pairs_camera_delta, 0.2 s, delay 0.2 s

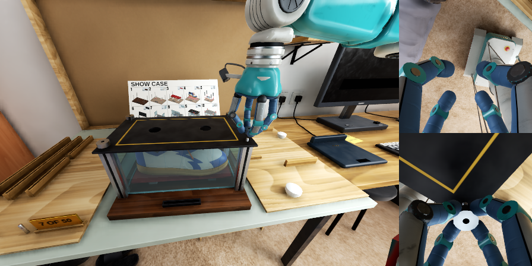R 113 -10 304, -1 88 47, 100 5 -7, 18, tips 0 -15 123, 15 0 123, 0 16 123, -16 0 122. L -435 45 -2, 0 87 49, 1 -49 87, 34, tips 0 24 123, 24 0 123, 0 -24 123, -23 0 123. Base. Head -32 29. Camera 351, 0 -88 -48

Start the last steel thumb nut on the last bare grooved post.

R: position x=+0 y=+7 z=+1 grip=-15 thumb thumb_x=+0 thumb_y=+14 thumb_z=-8 index index_x=-21 index_y=+0 index_z=-12 middle middle_x=+1 middle_y=-22 middle_z=-12 ring ring_x=+19 ring_y=+0 ring_z=-11 | L: position x=+0 y=+0 z=+0 grip=+1 thumb thumb_x=+0 thumb_y=+0 thumb_z=+0 index index_x=+0 index_y=+0 index_z=+0 middle middle_x=+0 middle_y=+0 middle_z=+0 ring ring_x=+0 ring_y=+0 ring_z=+0 | base forward=+0 left=+0 turn_left=+0.0 | head pan=+0.1 tilt=+0.0
